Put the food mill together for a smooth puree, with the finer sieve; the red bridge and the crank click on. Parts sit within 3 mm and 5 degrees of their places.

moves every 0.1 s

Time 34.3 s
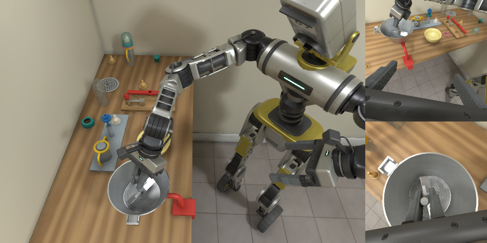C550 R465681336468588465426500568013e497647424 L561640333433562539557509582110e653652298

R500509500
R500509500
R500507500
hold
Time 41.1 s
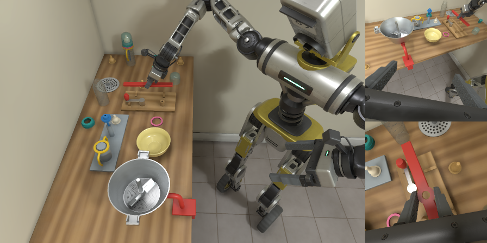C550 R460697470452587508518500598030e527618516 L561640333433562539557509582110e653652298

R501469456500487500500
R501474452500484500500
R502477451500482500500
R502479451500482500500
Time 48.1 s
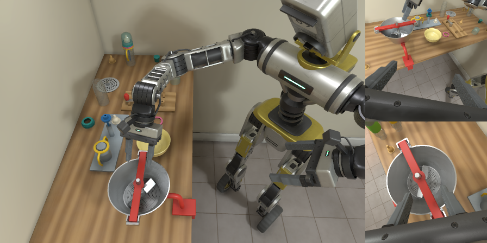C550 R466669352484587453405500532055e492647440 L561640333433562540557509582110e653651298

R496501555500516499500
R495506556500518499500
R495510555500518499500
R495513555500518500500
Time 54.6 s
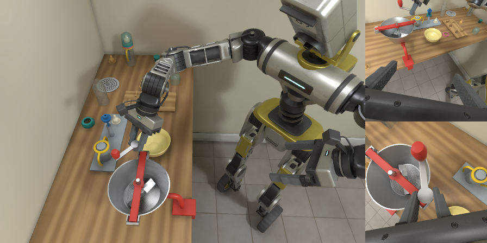C550 R463668360469587462422500563027e492649448 L561640333433563539557510582110e653651298

R509498447500488500500
R508501451499491500500
R506503458499495501500
R504503470499498501500
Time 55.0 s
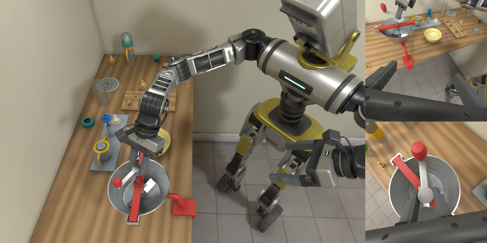C550 R466669340474587459415500553027e495646430 L561640333433563539557510582110e653651298

R503502481
R502502491
hold
hold
hold
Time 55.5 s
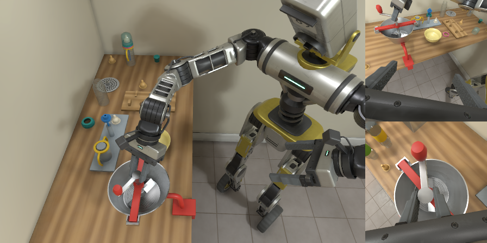C550 R466669336474587458415500553027e496645425 L561640333433562539557510582110e653651298

R499504501
R498508502
R498509501
R499508500
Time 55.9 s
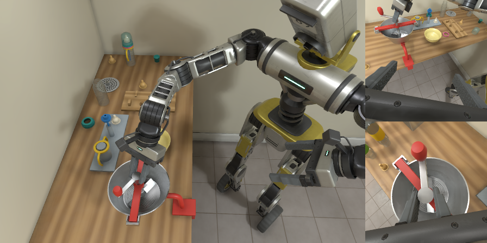C550 R466672337474587458415500553027e496647426 L561640333433562539557509582110e653651298

R500509500
R500510500
R500512501501500499500
R500513501502500498500
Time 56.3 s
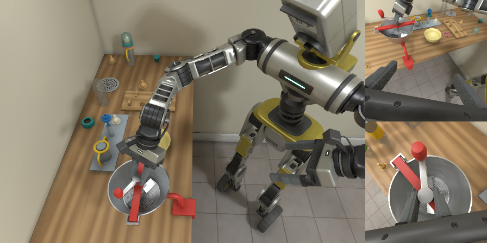C550 R466675336474587458415500553027e497648426 L562640333433562539557510582110e653651298

R501519501503500498500
R501523501504500498500
R501527502
R501529502
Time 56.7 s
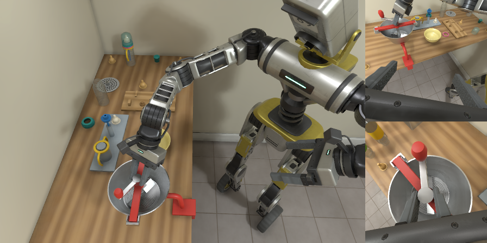C550 R466675336473586457415500553027e497648426 L562640334432562539557510582110e653651298

R501529502505500496500
hold
hold
R500521501504500497500
R500514501503500498500
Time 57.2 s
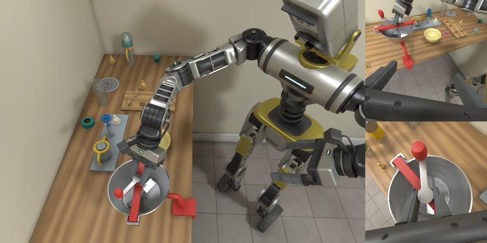C550 R466675336473586457415500553027e497649427 L562640334432562539557510582110e653651298

R500506501501500499500
R500499501500500500500
R500495501
R500492500
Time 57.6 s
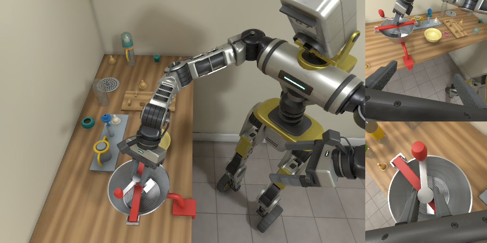C550 R466675337473586457415500553027e496648427 L561640333433563539557509582110e653651298

R500493500
hold
hold
R500502501
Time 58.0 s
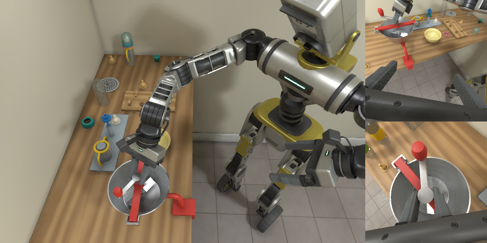C550 R466673337473586457415500553027e496647427 L561640333433562539557509582110e653651298

R500505501
R500506501
R500505500500500500528
hold
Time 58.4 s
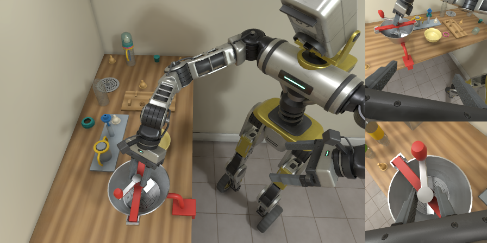C550 R466676337473586457415500553050e496649427 L561640333433562539557510582110e653651298

hold
R500500500
R500498500
R501491502
R503482505500500500540
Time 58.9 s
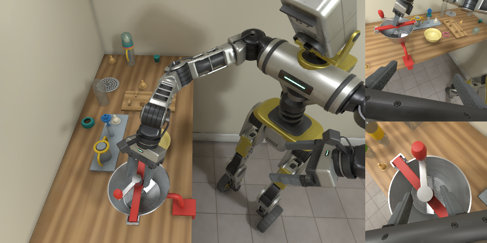C550 R466674337473586457415500553055e496648428 L561640333433562539557509582110e653651298

R507471511500500500540
R511463517500500500540
R515462525500500499517
R519466531
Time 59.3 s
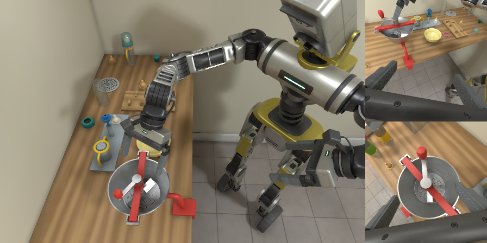C550 R471659344473586457415500553110e494643433 L561640333433562539557509582110e653651298

R519472532501500500500
R518478529
R513485521
R508490513
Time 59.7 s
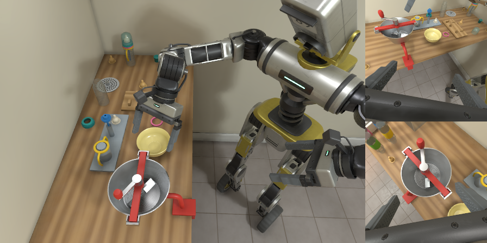C550 R478649356473586457415500553110e491640441 L561640333433562539557509582110e653651298

R504496506
R501499502
hold
hold
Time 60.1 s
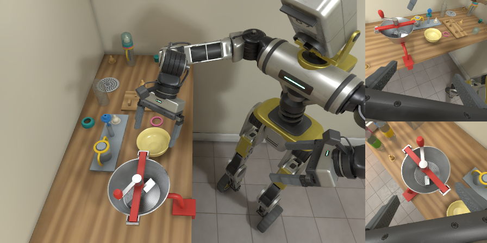C550 R479648358473586457415500553110e491639442 L561640333433562539557509582110e653651298

hold
hold
hold
hold
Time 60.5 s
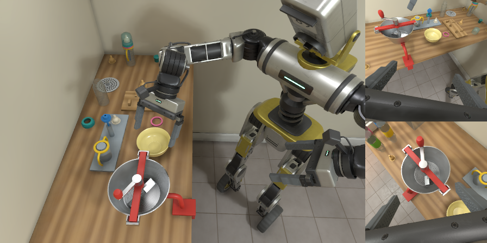C550 R479648358473587458415500553110e491639442 L561640333433562539557510582110e653651298

hold
hold
hold
hold
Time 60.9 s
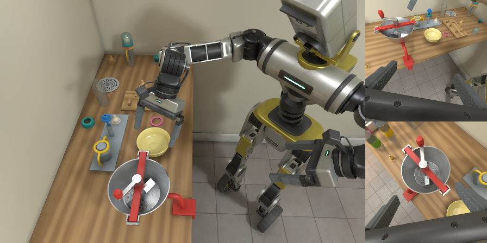C550 R479648358473587458415500553110e491639442 L561640333433562539557510582110e653651298

done
